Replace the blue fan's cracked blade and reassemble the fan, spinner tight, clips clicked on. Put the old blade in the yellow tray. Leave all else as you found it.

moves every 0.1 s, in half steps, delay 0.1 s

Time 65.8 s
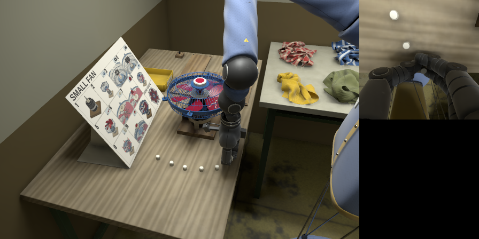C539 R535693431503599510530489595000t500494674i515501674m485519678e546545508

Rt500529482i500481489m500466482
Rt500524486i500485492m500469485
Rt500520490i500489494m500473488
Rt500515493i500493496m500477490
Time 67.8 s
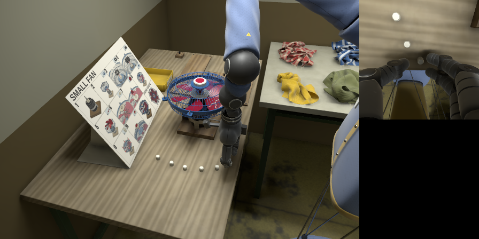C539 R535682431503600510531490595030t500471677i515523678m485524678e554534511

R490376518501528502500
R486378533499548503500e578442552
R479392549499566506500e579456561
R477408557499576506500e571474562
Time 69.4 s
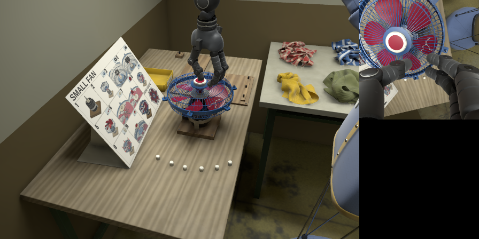C539 R518635476501600500567499426026t500475677i515523678m485523678e596523548

R481500552498572501500e516526532
R486500537500554500500e515500512
R491498523500534500500e514484496
R497498507e508488495
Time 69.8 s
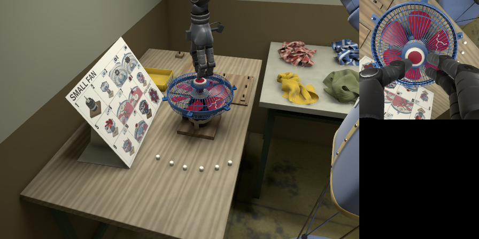C539 R514635487501600497526497403026t500475677i515523678m485523678e600524551

R502498499501504502500
hold
hold
hold
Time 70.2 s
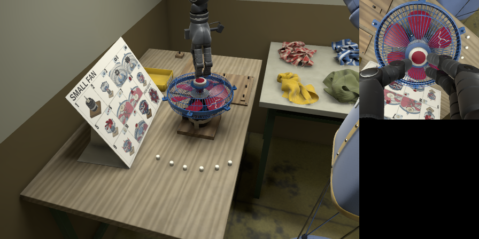C539 R514635488500600498522498402026t500475677i515523678m485523678e601523551

Rt500497501i500504501m500503501
Rt500481506i500520505m500519505
Rt500460506i500543505m500542505
Rt500443500i500552501m500557500
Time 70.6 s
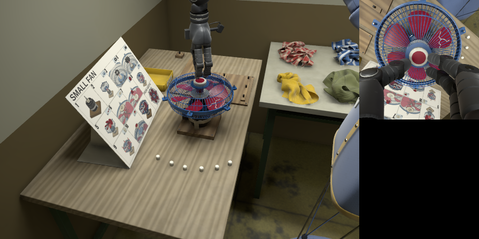C539 R514635488500600498522498402047t500464681i515534681m485534682e600523551

Rt500450494i500548495m500545496
Ri500530494m500530494
Rm500513496
hold
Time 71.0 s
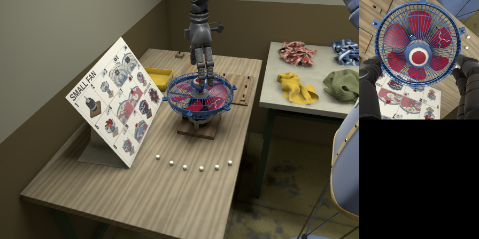C539 R514635488500600498522498402152t500409677i515588679m485587679e600523551

Rt500499500
R501500497t500509500i500492500m500492500
R501504497t500513500i500488500m500488500
R501506497i500489500m500489500
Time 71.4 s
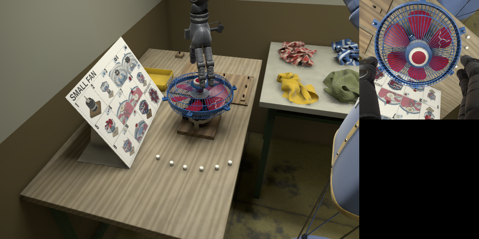C539 R514636488500600498522498402150t500412677i515585679m485585679e600524551

R502508496t500509499i500490499m500490499
R502508496t500507500i500489500m500490500
R501508497t500507500i500489500m500489500
R501506497t500506500i500488500m500489500
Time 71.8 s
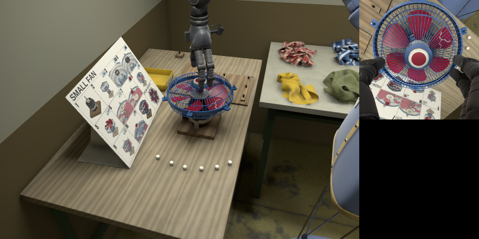C539 R514638488500600498522498403124t500425677i515571678m485571678e599525552

R501506497t500507500i500489500m500489500
R501506497t500507500i500489500m500489500
R501506497t500508500i500488500m500489500
R502508496t500508500i500488500m500489500
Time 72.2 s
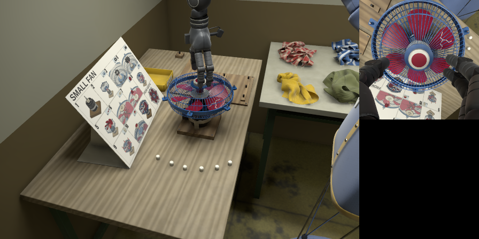C539 R514640488500600498522498403102t500433677i515558678m485558678e599526552

R502508496t500509500i500488496m500489497
R502508499t500509500i500488490m500488492
R502506499t500509500i500488485m500488487
R501506497t500509500i500488486m500488485
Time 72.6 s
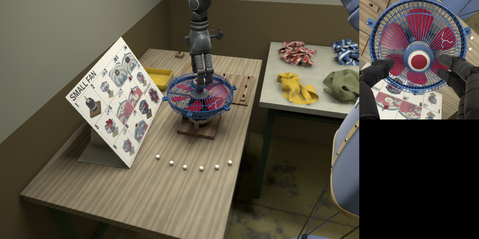C539 R514642488500600498522498403076t500443677i515541672m485543673e598527553

R501508497t500511494i500496492m500490489
R501508497t500512489i500497496m500497494
R502508496t500512485i500497499m500497498
R502506496500498500500t500512487
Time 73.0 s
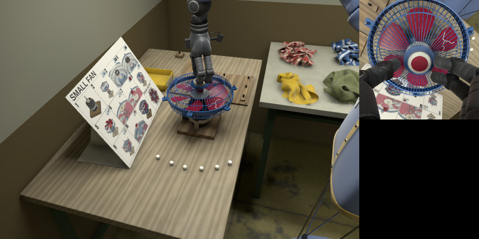C539 R514644488500600498522498403052t500458669i515533660m485532660e597528553

R501506497t500511496i500496498m500494498
R502508499t500496503i500499500m500499500e497502499
R503510498t500498499e496504500
R502512496t500499496
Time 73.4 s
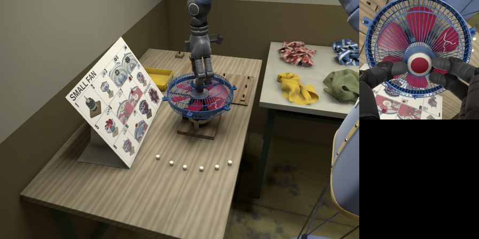C539 R514646488501600498523498403042t500465663i515530660m485529659e597529553

R501516497t500504495
R501514497t500505498i500496498m500496499
R501506497t500509497i500490496m500491497
Rt500501500i500501500m500501500
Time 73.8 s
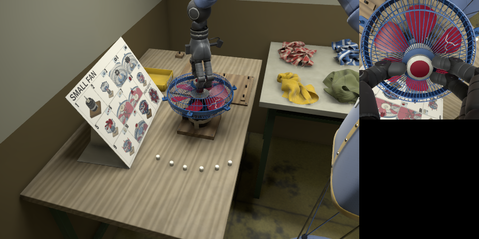C539 R514649488500600497523497403040t500467658i515530659m485530659e596530554

Ri500501501m500502501
hold
Rt500509497i500493498m500493498
Rt500517493i500485494m500484494
Rt500524489i500479491m500479491
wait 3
R502494496
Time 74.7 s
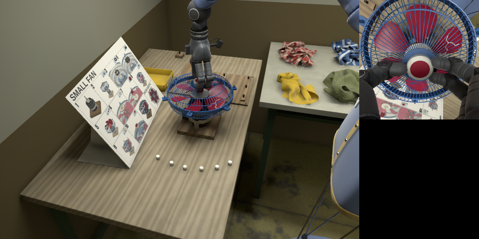C539 R514649488500600498523498403038t500469658i515529659m485529659e596530554

R502484496
R502470496
R502462496
R502458496
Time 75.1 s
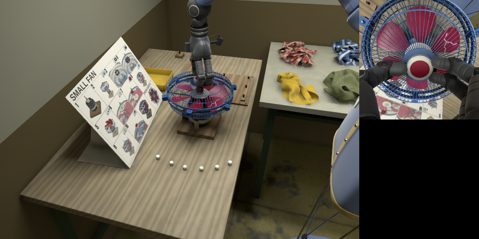C539 R514645488500600498523498403037t500469658i515529659m485529660e597528553

R501456497e513480491
R499464498
hold
R501492497
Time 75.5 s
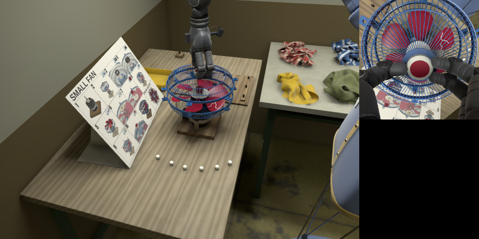C539 R514638488500600497523497403037t500469658i515529659m485529660e600525552

hold
hold
R500496493
R496490472
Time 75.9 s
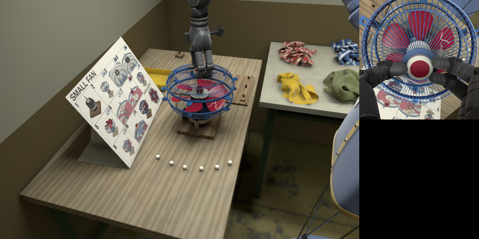C539 R514638488500600497523497403037t500469658i515529659m485529660e599525552

R491484446502496499500
R487482413502494499500e454486454
R483484388500492500500e443484441
R480486377500490500500e438484433
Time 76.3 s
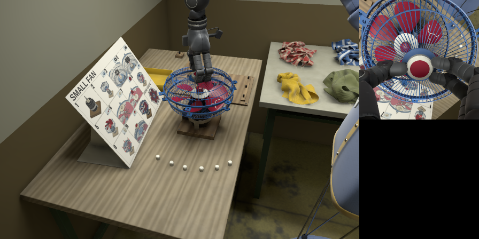C539 R511636471501600498527498404037t500469658i515529659m485529660e590521542

R480488377500490500500e436488430
R480494377500492500500e435494428
R480500377500492500500e434500426
R481508379500490500500e434504423
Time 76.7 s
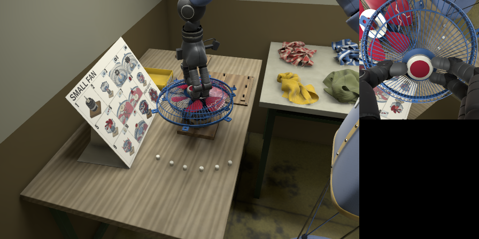C539 R506635446501600499533499406037t500469658i515529659m485529660e576519525

R480510377498490501500e435506421
R480510377498492501500e438508419
R481514379498492501500e440512415
R484538389500492500500e436528420
